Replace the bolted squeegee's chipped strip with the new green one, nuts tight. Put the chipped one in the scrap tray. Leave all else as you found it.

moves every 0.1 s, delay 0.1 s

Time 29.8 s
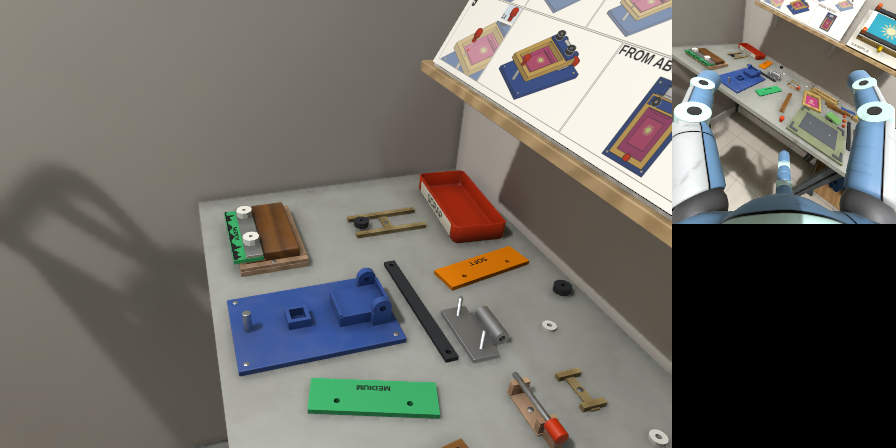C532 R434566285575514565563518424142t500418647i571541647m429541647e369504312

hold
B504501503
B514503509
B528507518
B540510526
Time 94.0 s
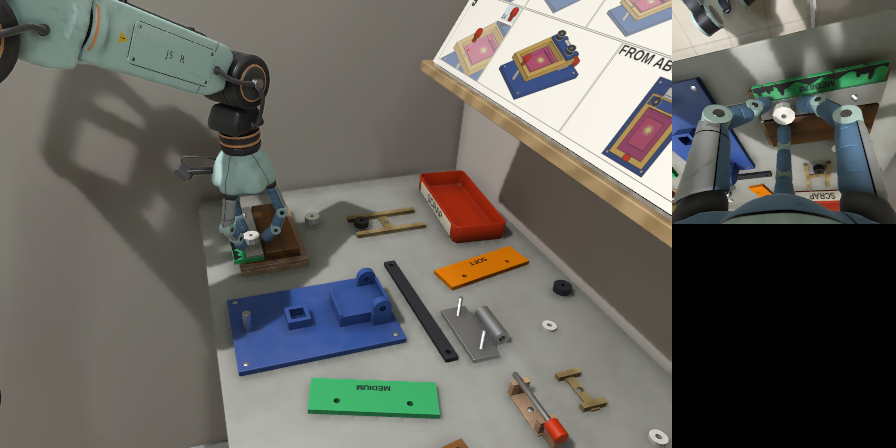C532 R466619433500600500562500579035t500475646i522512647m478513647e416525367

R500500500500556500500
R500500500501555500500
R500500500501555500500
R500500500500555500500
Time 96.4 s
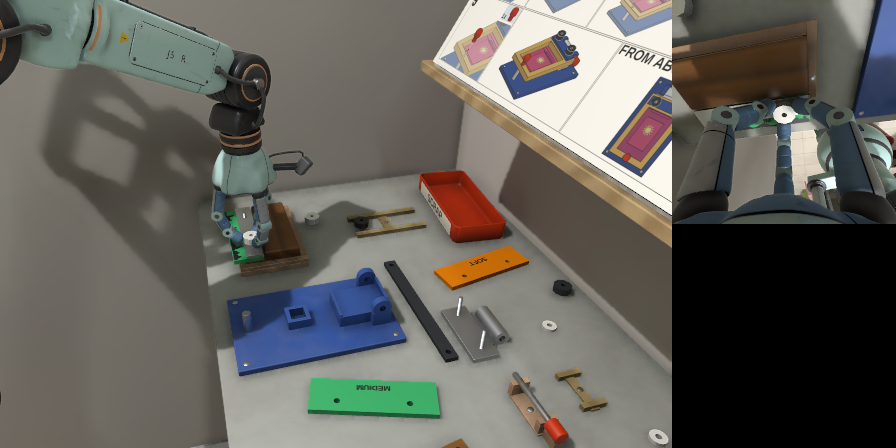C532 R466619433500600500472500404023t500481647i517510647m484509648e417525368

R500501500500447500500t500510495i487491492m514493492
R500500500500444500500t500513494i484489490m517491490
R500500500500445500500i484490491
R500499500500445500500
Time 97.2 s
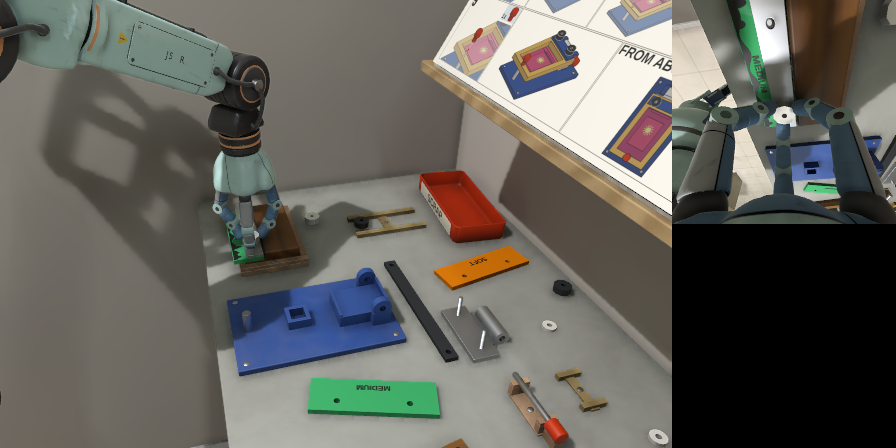C532 R466619433500600500598500481020t500482646i516510646m485508646e416525367

R500499500499444500500
R500499500499444500500
R500499501500444500500
R500499500500445500500
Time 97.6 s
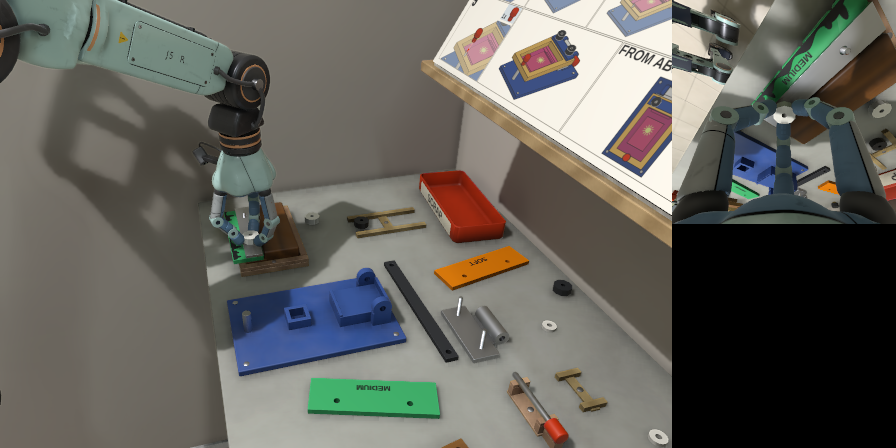C532 R466619433500600500580500561020t500482646i516510646m485508646e416525367

R500500500499443500500
R500500500499445500500
R500499500500445500500i485489491
R500499500500445500500
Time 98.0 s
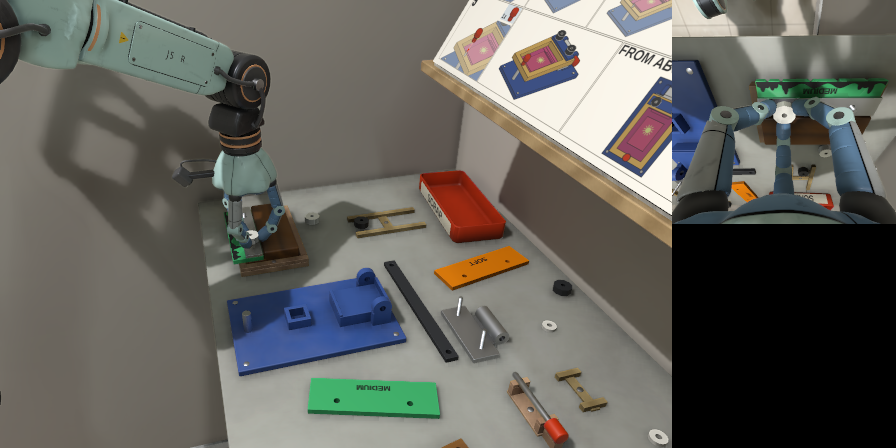C532 R466619433500600500507500600020t500482646i516509646m485508646e416525367

R500499500499444500500
R500500500499444500500
R500500500500444500500
R500499500500444500500
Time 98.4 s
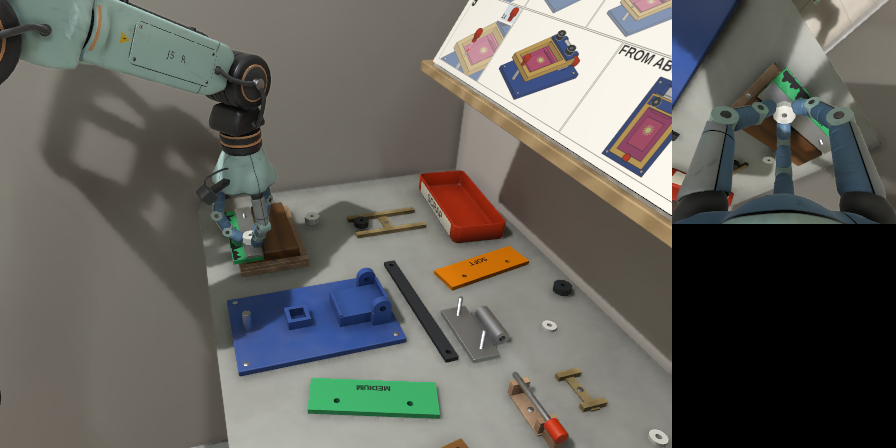C532 R466619433500600500438500578020t500482646i516509646m485508646e417525368

R500499500499444500500m517494491
R500499500499444500500
R500499500500445500500
R500499499500444500500
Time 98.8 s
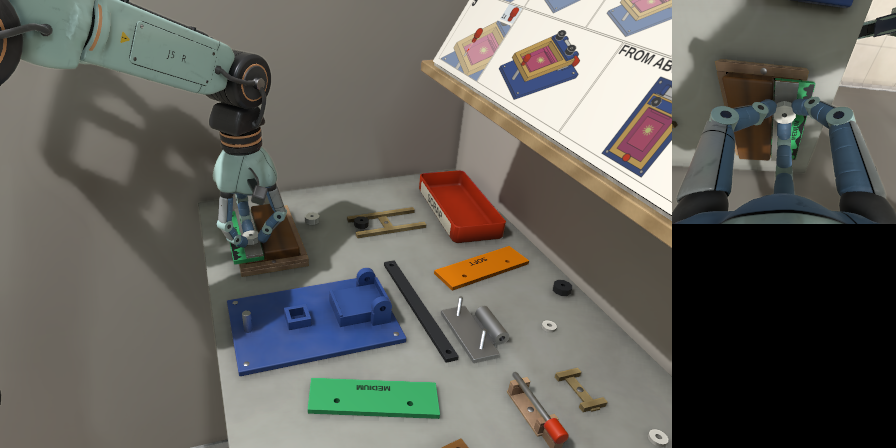C532 R466619433500600500400500494020t500482646i516509646m485509646e417525368

R500499499500445500500
R500500500500448500500
R500500500500468500500
R500499500500488500500
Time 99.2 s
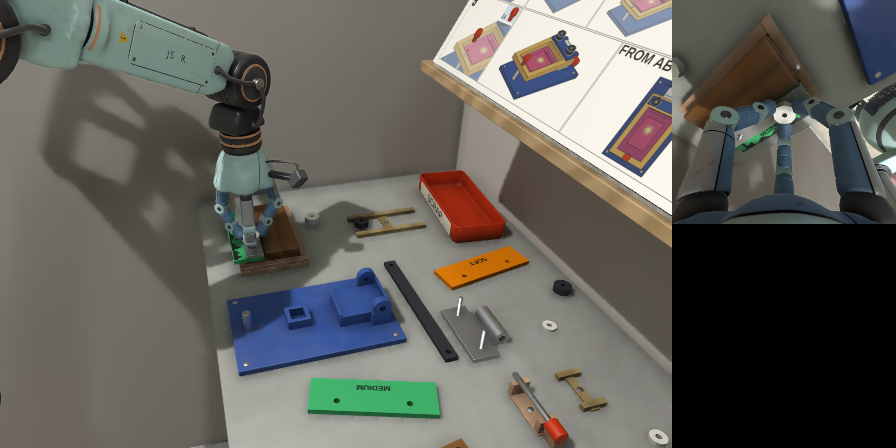C532 R466619433500600500425500434020t500482646i516509646m485509646e417525368

hold
hold
R500500500500501500500t500509496i488492494m512494494
Rt500503499i496497498m504498498
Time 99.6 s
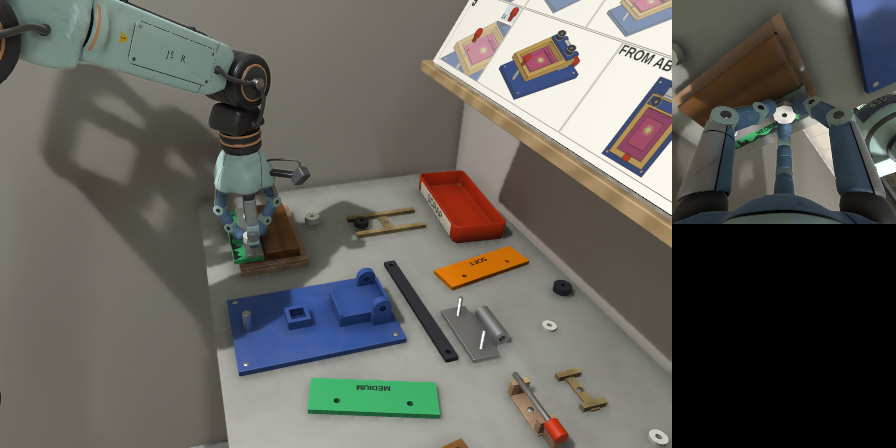C532 R466619433500600500428500431020t500482646i516509646m485509646e417525368

R500499500500501500500t500499500i501501500m499501500
R500499500500505500500t500497500i503502500m497502500
R500500499500524500500t500495500i504502500m496502500
R500500499500545500500t500494500i504503500m494503500
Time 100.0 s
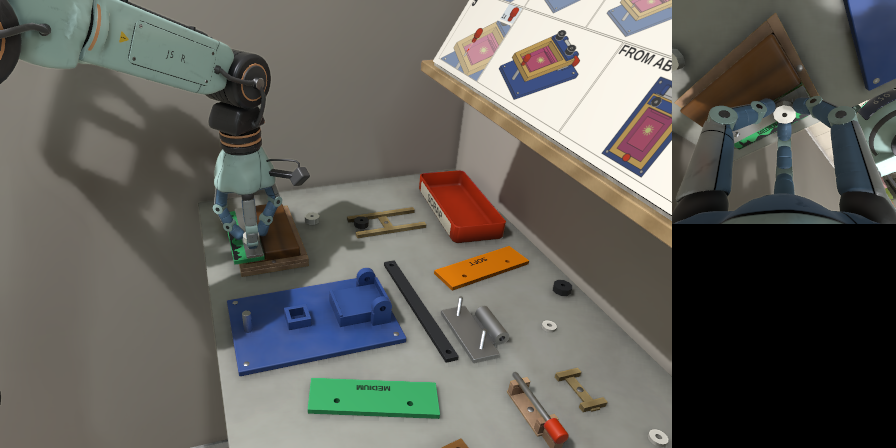C532 R466619433500600500417500444026t500479646i519510647m483510646e417525367

R500500500500553500500t500496500i503502500
R500500501500555500500
R500501500500556500500
R500501500500555500500
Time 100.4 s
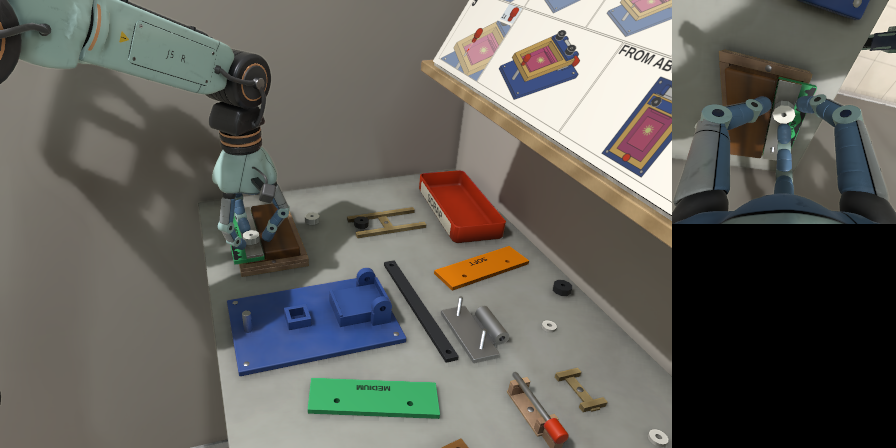C532 R466619433500600500403500522035t500475646i522512647m478513647e417525368

R500500500500556500500
R500500500500556500500
R500500500500556500500
R500500500500555500500
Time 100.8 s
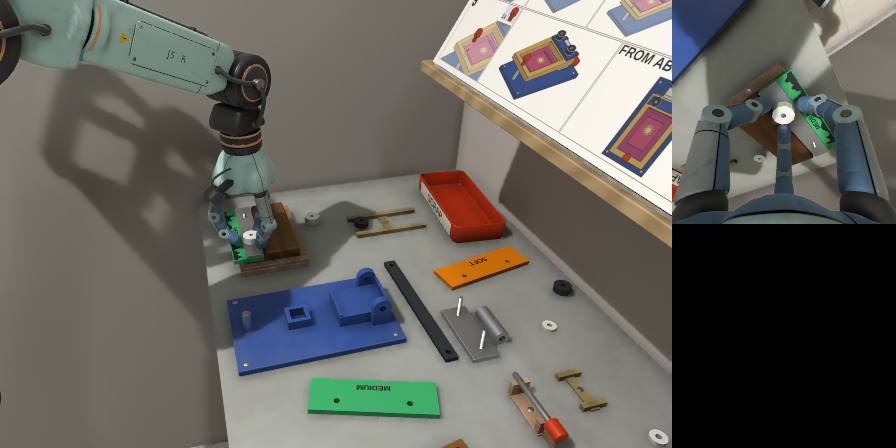C532 R466619433500600500453500588035t500475646i522512647m478513647e417525368

R500500500500556500500
R500500500501556500500
R500500500501556500500
R500500500500556500500
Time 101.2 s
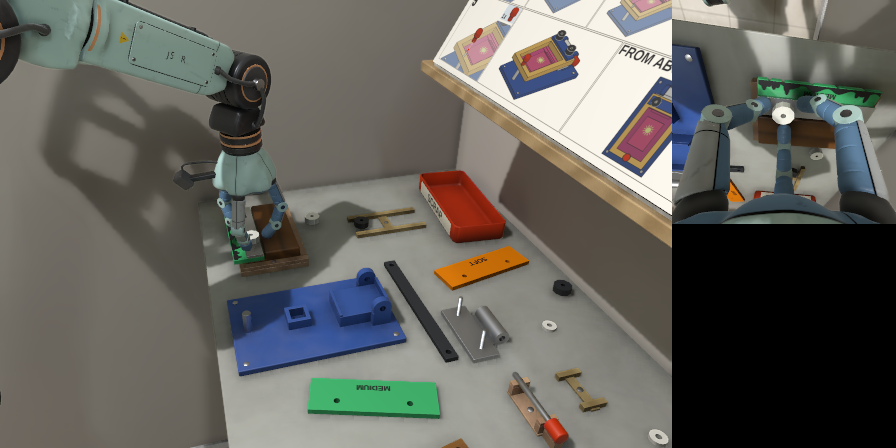C532 R466619433500600501524500597035t500475646i522512647m478513647e417525367

R500500500500556500500
R500500500500556500500
R500500500500556500500
R500500500500555500500
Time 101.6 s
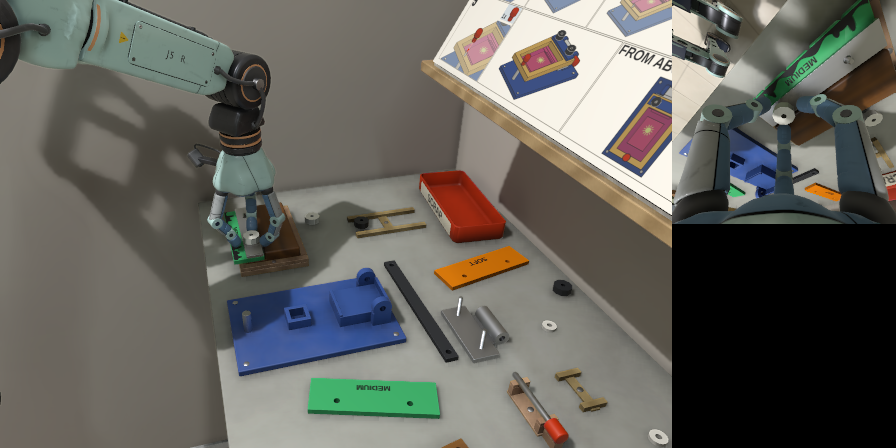C532 R466619433500600500593500537035t500475646i522512647m478513647e417525368

R500500500500556500500
R500500500501557500500
R500500500501556499500
R500500500500556500500
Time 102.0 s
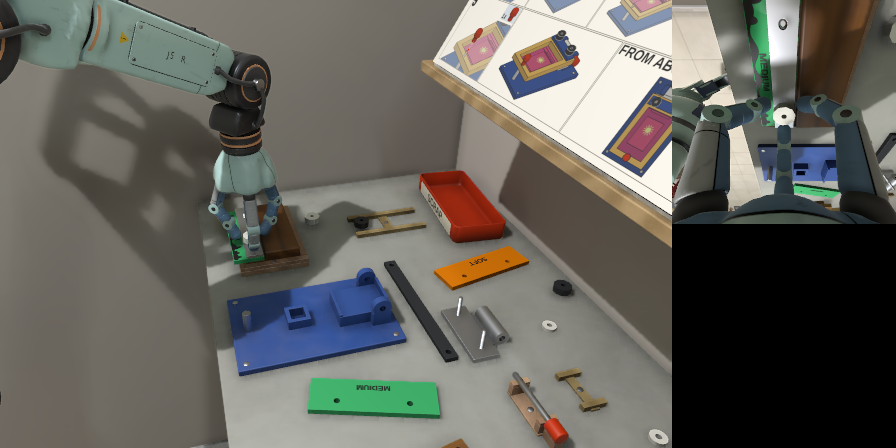C532 R466619433500600500589500454035t500475646i522512647m478513647e416525367

R500500500500556500500
R500500500500556500500
R499500500500555500500
R500500500500555500500
